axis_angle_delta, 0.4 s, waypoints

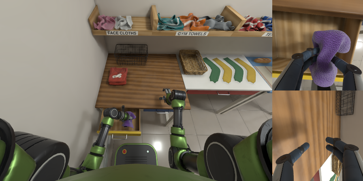R 560 -247 872, 78 9 -62, 62 -1 78, 43, tips 0 -31 146, 12 30 147, -12 30 147. L 371 93 772, 14 0 -99, -2 -100 0, 17, tips 0 33 144, 12 -2 147, -12 -1 146. Base. Head 0 57. Camera 102 0 1639, 54 0 -84, 0 -100 0

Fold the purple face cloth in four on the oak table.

right position: 0.0 0.0 0.0; gripper: 4.4; thumb: 0.0 0.0 0.0; index: 0.0 0.0 0.0; middle: 0.0 0.0 0.0
left position: 2.0 -1.5 6.7; rotation: 0.76 -0.53 -0.36 0.1; gripper: 0.2; thumb: 0.0 -3.0 -1.0; index: 0.0 2.5 -1.4; middle: 0.0 2.3 -1.4
head: 0.0 -0.1
